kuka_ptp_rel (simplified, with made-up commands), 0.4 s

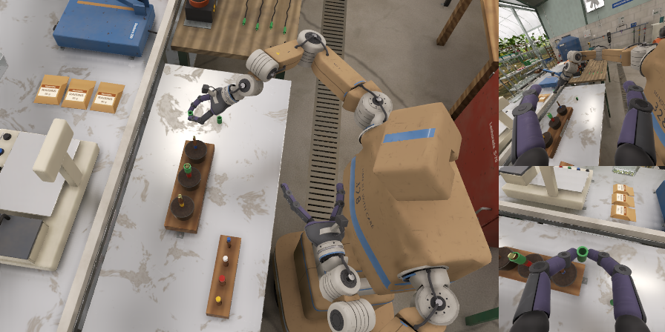R joints 92 65 -75 104 -63 -30 -147, 568 -419 232, 79 -6 -62, -7 -100 0, 12, tips 0 -14 146, 0 14 146. L joints 79 35 -33 134 -48 5 -171, 279 -12 462, 4 -100 -7, -97 -2 -25, 126, tips 0 75 146, 0 -74 147. Torso joints 459. Base. Camera 520 392 1387, -9 -46 -88, -99 12 4

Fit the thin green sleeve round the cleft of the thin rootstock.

R: PTP_REL {A1 -1.81, A2 -2.80, A3 -4.12, A4 3.81, A5 3.74, A6 -3.58, A7 2.42}
R: GRIP(0.0)
L: PTP_REL {A1 -0.15, A2 0.02, A3 -0.03, A4 0.10, A5 0.04, A6 -0.08, A7 -0.08}
